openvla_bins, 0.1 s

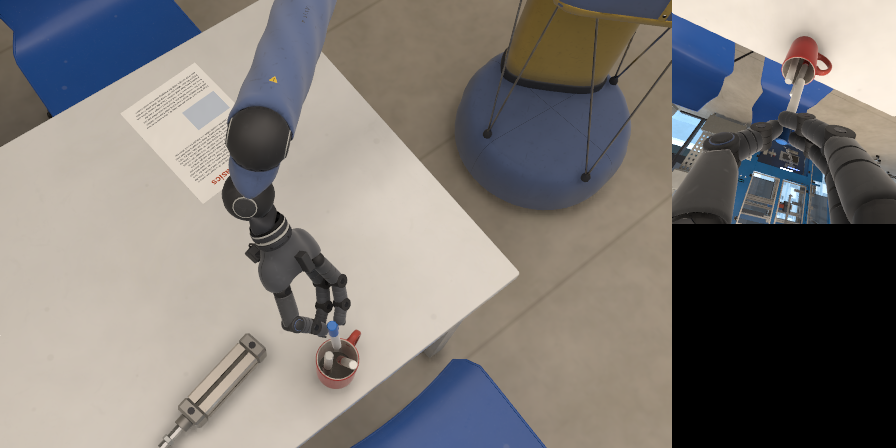R -19 158 1196, 41 77 49, 58 -64 51, 0, tips 0 -13 176, 15 2 175, -15 17 179. Camera 1421, 3 -39 -92

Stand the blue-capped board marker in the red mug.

128 133 140 128 128 128 0 128 128 128 128 128 128 128 128 128
